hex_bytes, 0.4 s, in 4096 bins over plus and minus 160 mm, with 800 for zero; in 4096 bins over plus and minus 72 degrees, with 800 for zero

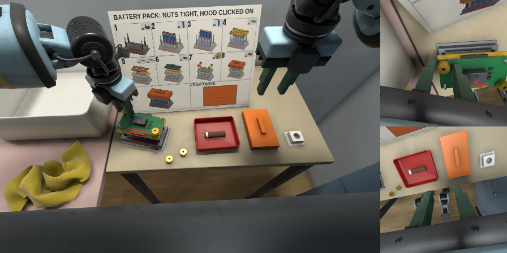R 176 277 273, -1 100 1, 100 1 6, 35. L -188 406 314, 0 100 1, 87 0 -49, 29. Base. Head -3 58. Camera 1298, 0 84 54, 100 0 0

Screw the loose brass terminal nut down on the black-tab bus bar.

800800800800800800ADF8027FE7FE7F87FE278BC9800800800800800
